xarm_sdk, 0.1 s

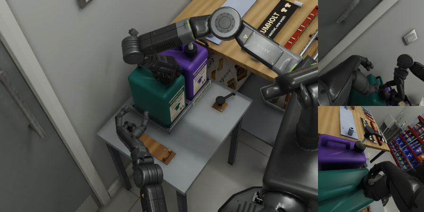R 552 -229 267, 2 0 -100, -79 -61 -1, 43, tips 15 16 125, 24 74 125, 6 73 125, -10 43 56, -22 42 51. L 561 -13 330, 13 -99 0, -99 -13 0, 50, tips 15 -14 124, 24 -79 126, 6 -80 126, -10 -40 66, -21 -39 60. Base. Camera 127 541 1397, 29 -47 -83, -91 -41 -8
right.set_servo_cartesian([552.4, -229.1, 267.1, -179.2, -0.7, -52.3])
right.set_gripper_position(378)
right.move_thumb(14.5, 15.9, 124.5)
right.move_index(23.9, 74.0, 125.2)
right.move_middle(6.2, 73.2, 125.3)
right.move_ring(-10.1, 43.3, 55.7)
right.move_little(-22.1, 42.0, 50.8)
left.set_servo_cartesian([561.4, -12.7, 330.4, 96.6, -89.9, 0.7])
left.set_gripper_position(444)
left.move_thumb(15.0, -14.2, 124.3)
left.move_index(23.6, -79.2, 125.6)
left.move_middle(6.5, -79.5, 125.5)
left.move_ring(-10.0, -40.3, 65.8)
left.move_little(-21.2, -39.4, 59.5)
base.move(0.0, 0.0, 0.0)

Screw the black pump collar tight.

right.set_servo_cartesian([553.5, -228.6, 265.5, -178.6, -0.3, -52.6])
right.set_gripper_position(251)
right.move_thumb(16.2, 21.4, 124.0)
right.move_index(23.3, 71.0, 124.7)
right.move_middle(6.2, 70.2, 124.8)
right.move_ring(-10.2, 43.5, 55.6)
right.move_little(-21.7, 42.0, 50.7)
left.set_servo_cartesian([561.8, -12.9, 330.0, 127.4, -89.8, -30.0])
left.set_gripper_position(446)
left.move_thumb(15.1, -13.8, 124.3)
left.move_index(23.5, -79.0, 125.5)
left.move_middle(6.4, -79.3, 125.5)
left.move_ring(-10.0, -40.2, 65.7)
left.move_little(-20.9, -39.4, 59.6)
base.move(-0.1, 0.1, 0.0)
